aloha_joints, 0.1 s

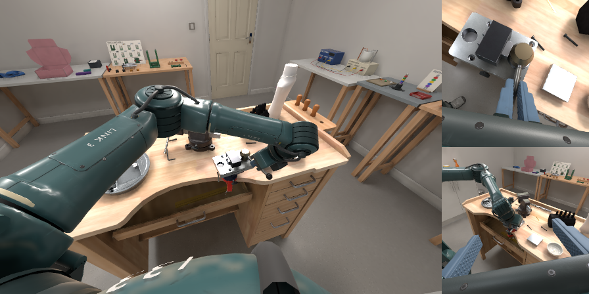R joints 25 60 19 102 129 -89 126, 399 -321 647, 28 92 -27, 95 -22 24, 110. L joints 91 0 -101 82 -113 99 130, 497 0 382, 37 38 -85, 74 -68 2, 8. Torso joints 489. Base. Head 14 41. Camera 111 21 775, 73 19 -66, 25 -97 0
[1.585, -0.001, -1.770, 1.439, -1.969, 1.732, 2.275, 0.08, 0.435, 1.048, 0.336, 1.780, 2.252, -1.560, 2.192, 1.00, 0.489, 0.000, 0.000, 0.000, 0.253, 0.722]

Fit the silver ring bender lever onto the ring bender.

[1.586, 0.012, -1.770, 1.436, -1.968, 1.728, 2.263, 0.00, 0.436, 1.048, 0.334, 1.781, 2.251, -1.559, 2.193, 1.00, 0.489, 0.000, 0.000, 0.000, 0.252, 0.722]
